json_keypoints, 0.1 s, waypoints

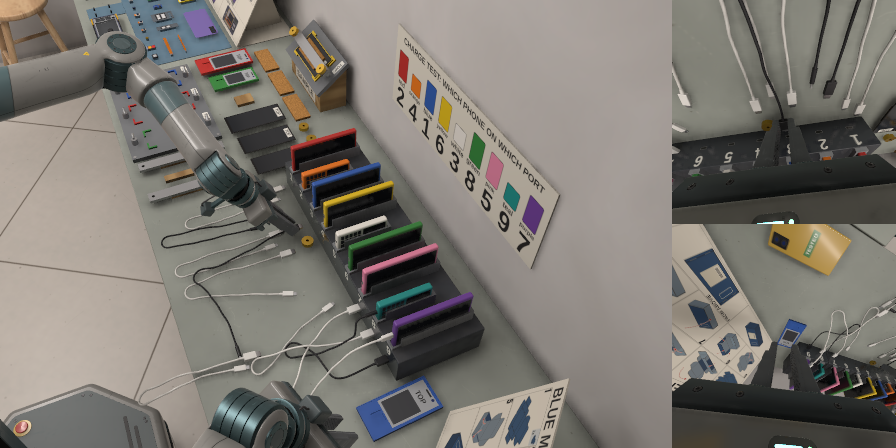R 593 -452 210, 51 14 -85, -26 96 0, 25. L 710 102 40, 53 0 -85, 0 100 0, 15. Base. Camera 435 -801 1122, 26 60 -75, 92 -40 0
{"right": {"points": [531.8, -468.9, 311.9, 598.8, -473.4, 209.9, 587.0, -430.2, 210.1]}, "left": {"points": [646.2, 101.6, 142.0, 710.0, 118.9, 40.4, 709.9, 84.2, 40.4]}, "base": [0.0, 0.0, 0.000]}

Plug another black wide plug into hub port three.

{"right": {"points": [531.8, -468.5, 311.7, 598.8, -473.0, 209.7, 587.0, -429.9, 209.9]}, "left": {"points": [658.5, 107.3, 141.0, 722.6, 116.8, 39.5, 722.5, 96.8, 39.5]}, "base": [-0.1, 0.2, 0.000]}
